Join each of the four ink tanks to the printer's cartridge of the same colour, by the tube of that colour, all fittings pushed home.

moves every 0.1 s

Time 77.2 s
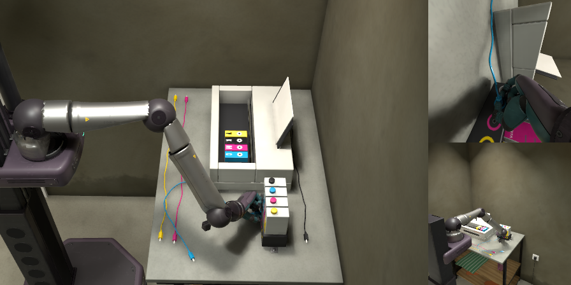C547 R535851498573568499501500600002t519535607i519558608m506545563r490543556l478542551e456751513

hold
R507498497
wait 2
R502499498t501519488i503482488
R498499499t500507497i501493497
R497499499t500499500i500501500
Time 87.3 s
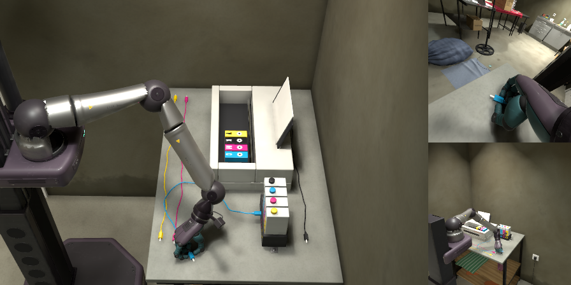C547 R478861462512596474409500459006t518531606i518561608m506543574r490540566l479539560e450754538

Rt500502500
Rt500503500i500495500
Rt500504500i500495500
Rt500499500i500499500
Rt500501499i500498499m500500499r500500499l500500499
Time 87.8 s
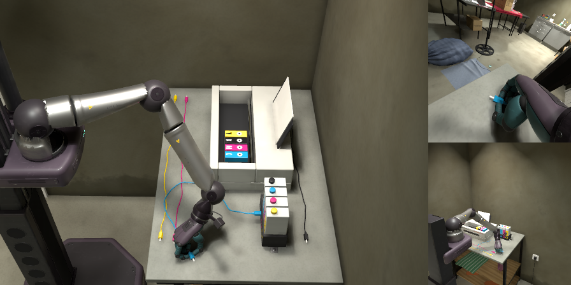C547 R477861462512596474409500459003t518532606i518558608m506543574r490540566l479539560e450754538

Rt500504498i501496497m500500497r500500497l500500497
Rt500506498l501500497
Rt500506498i501494497m500500497r500500497
Rm500500497r500500497l501501497
Rm500500497
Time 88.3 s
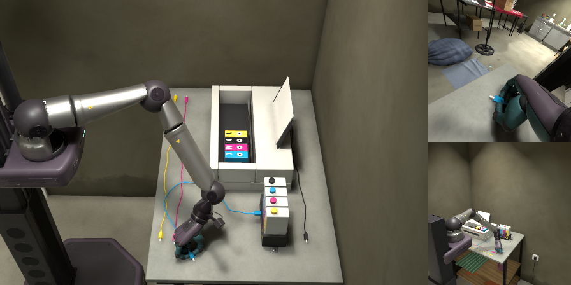C547 R477861462512596474409500459001t518534606i519557607m506544570r491540562l480539555e450754538

Ri501494498m500500497r500500497
Rm500500497r500500497l500500498
hold
Rt501507497i502492496m500500497r499501498l500501498
R499500500t502514493i503486492m500501498l500501499
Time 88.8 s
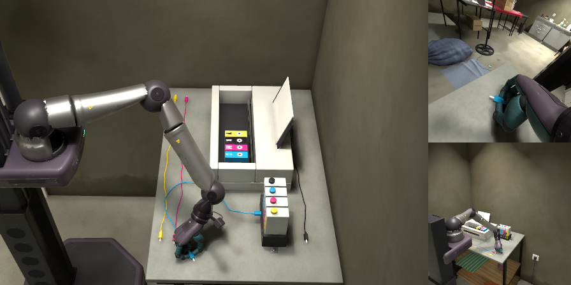C547 R477861462512596474409500459001t518534606i519557607m506544565r490541558l479540552e450754538

R499498500t502521487i504480486m500501498
R499494499t503521487r500501499l500501499
R499489499t502518490i503483490m500501498r500501498
R500482500500499500500t502513494i503487493m500501498r500501498l500501498
R501475503501497501500t501509496i501490495m500501498r500501498
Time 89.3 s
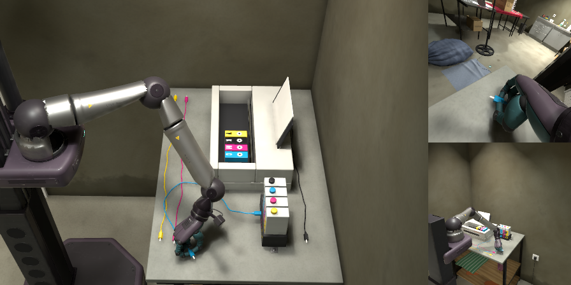C547 R478857463512596474409500458001t517535606i518556608m506545562r490542556l478542551e450751539

R503471508503491503500m500500499r500501499
R506471513505484505500r500502499
R510475519507476507500
R513479524508470508500
R515482527509466509500m500500501r499500500l500500501
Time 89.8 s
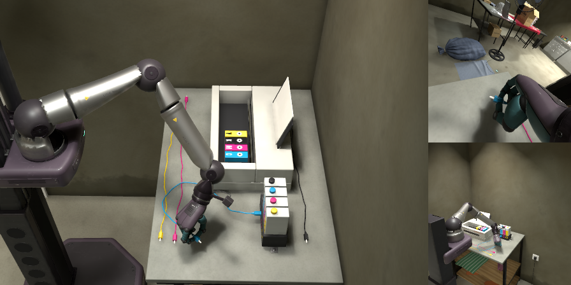C547 R482846471510599487428498431001t517535606i518557608m506545562r490544555l478542550e447739544

R515484529509465510500t502511495i503488493
R516485529508465511500
R516485529506465512500t502514493i503487491
R517485530505464513500t501511494i502489493
R517484530503464513500t501510495i502490494
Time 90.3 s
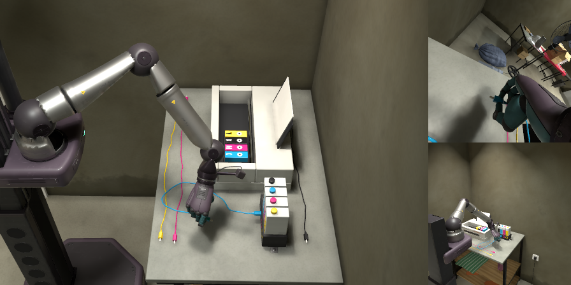C547 R489839485494600499476498403001t517535606i518556608m506545563r489543555l478542551e442729550

R517484531502464514500
R517485532501465514500
R517485532499465514500
R516485532497465513500
R516485533496465513500
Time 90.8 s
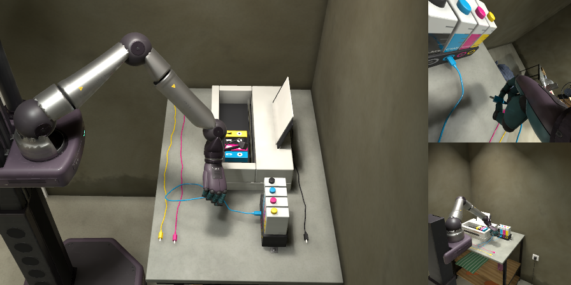C547 R496832500475596489532498405001t517535606i518557608m506545563r489543555l478542551e437723555

R516485533494465512500t502511495i503488493
R515485533493465512500t501510496i502489494
R514486533492464511500t502511495i503489493
R514486533491464510500t502514493i503487491
R513486534490465508500t502511495i501488493
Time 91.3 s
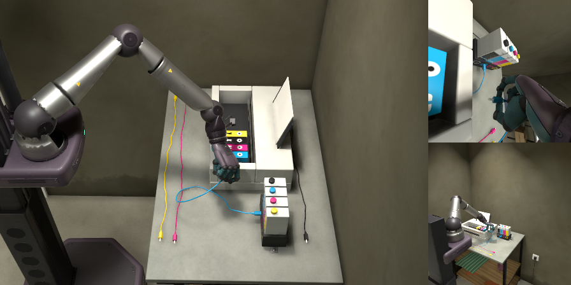C547 R503826513471589465574498433001t517535606i524556608m506545563r489543555l478542551e430720562

R513485534488465507500t503513494i497487492
R512485534487465506500t503515492i501485490
R512485533487464505500t503518490i502483488
R511486532487464503500t503520488i504481486
R511486532487465501500t504521487i505479485
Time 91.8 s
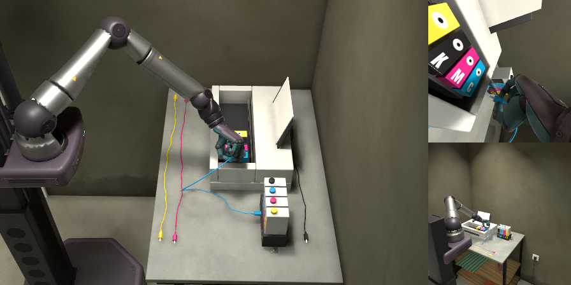C547 R510818528494575435599498489001t518535606i519556608m506545563r489543555l478542551e420720571

R510486532486465500500
R510486531486465498500i505480485
R510487530487465497500
R509488527488468496500
R507489523490472497500
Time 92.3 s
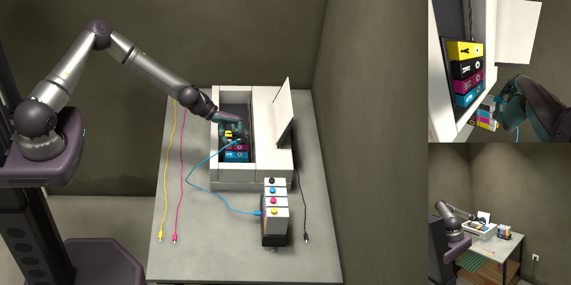C547 R517812542534560427591498541000t519535605i519556607m506545563r489543555l478542551e404731584

R505491516492479498500
R503494510495487498500
R501497504498493499500t502519489i504481487
R500498502499497499500t501515492i503485490m500500499l500500499
Rt501511495i503488493m500500498r500501499
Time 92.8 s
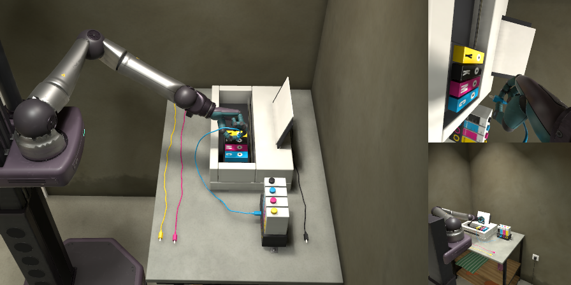C547 R519810546546555430583500556001t518535606i519556608m506545562r489543555l478542550e395743588

Rt501509496i502490494m500500499
Rl501500500
Rm500500501r500500501
hold
hold
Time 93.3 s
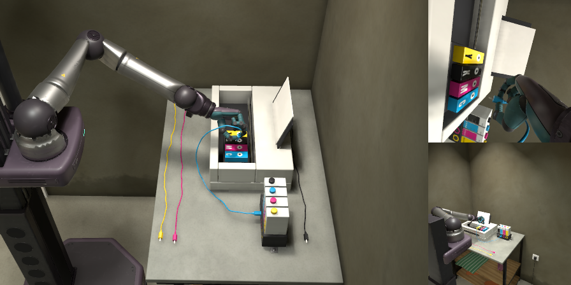C547 R519810546547555430583500556001t518535606i521556608m506545562r490544556l478542550e395744588

hold
hold
hold
Re495513502
hold
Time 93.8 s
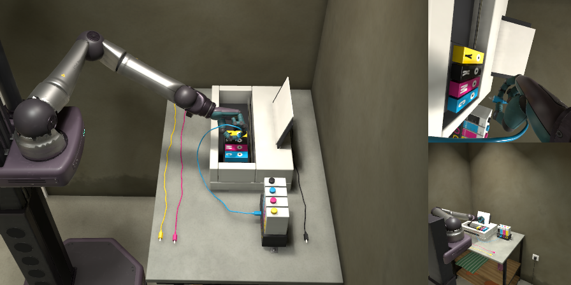C547 R519810546547555430583500556001t518535606i521556608m506545562r490544556l478542550e395745589

Re493522502
R499501498500500499500
R500504497497500497500
R501507496493500492500
R502514493488500486500
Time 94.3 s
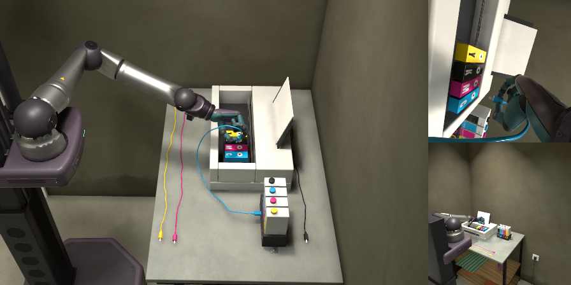C547 R519812546550548428583498556001t518535606i521556608m506545562r490544556l478542550e391755589

R503519492485500483500e492547494
R502521492486501484500t503511495i500488492r500499500l500500501
R502519495490500488500t503510496i500489493
R501514496495500493500
R500509498
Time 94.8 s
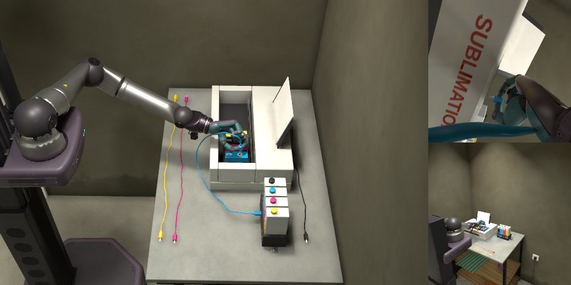C547 R521819543556526421582491556002t519534606i521556608m506545562r490543556l478542551e390771587

R499504498
R498503499
R498502499e504493501
R498502500e506492501
R500501500e505493501
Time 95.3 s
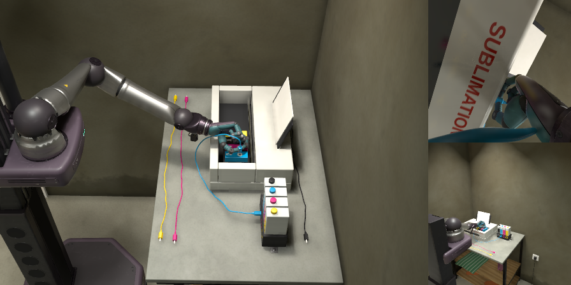C547 R521821543556525421582491556002t519534606i522556608m506545562r490543556l478542551e391770587

R501501499e503497500
R500501498e503500499
R499501497e501502499
R498501497e499501500
Re499501500
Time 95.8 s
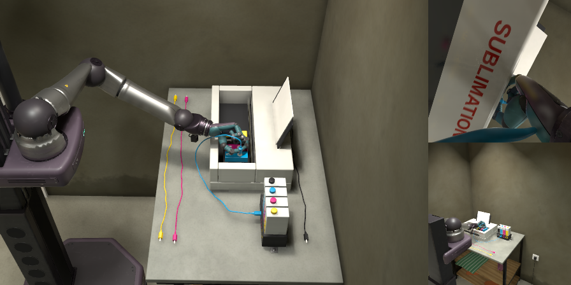C547 R521821543556525421582491556002t519534606i522556608m506545562r490543556l478542551e392770586

R498501499
R499501500t503513494i500487492
Rt503515492i500485490
Rt504517491i502484489
Rt504519489i504483488
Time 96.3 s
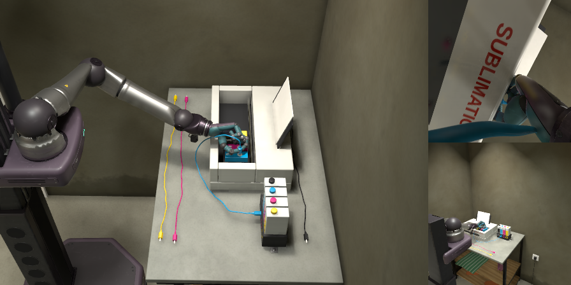C547 R521822543556525421582491556001t518534606i519556607m506545562r490543556l478542551e392770586

Rt504521488i504481487
Rt505522487i505481486
Rt505524485i505480484
Re505492501
Re507485502
R499500499
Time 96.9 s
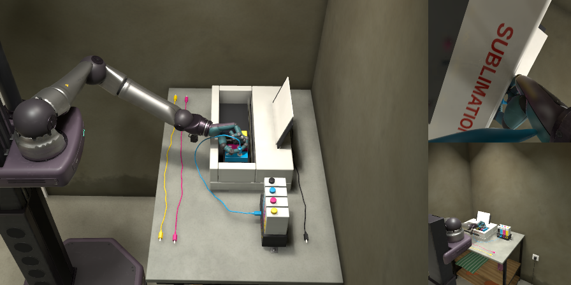C547 R521822543556525421582492556001t518535606i519556607m506545562r490543556l478542551e393768587

R498501499502500497500e503496500
R497503498504500494500
R497504497505500494500
R498505496504500495500e500508498
R498505497503500497500
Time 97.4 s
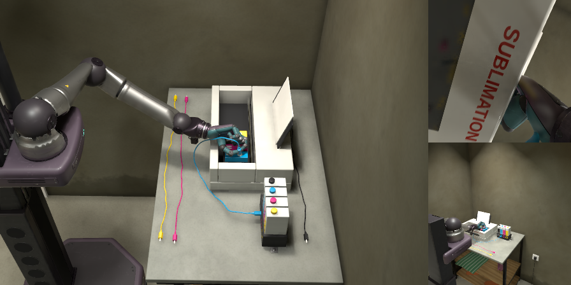C547 R520823542558525423581483556001t518535605i519556607m506545562r490543556l478542551e392770586

R497506497502500498500
R496507499
R496508500
R497508501
R498509502
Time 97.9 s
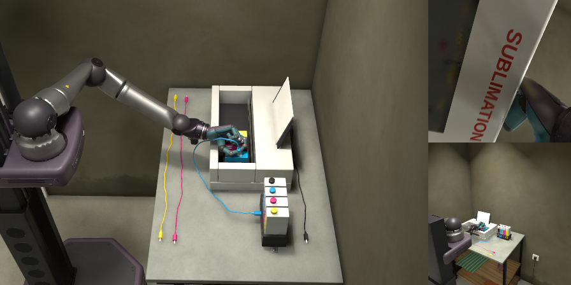C547 R520823542559525423581481555000t517536605i519557607m506545562r490543556l478542551e392770586

R500509501
R501510500t504523485i505478484
R501510498e507501498
R500510497e507497499
R499508496e504499499
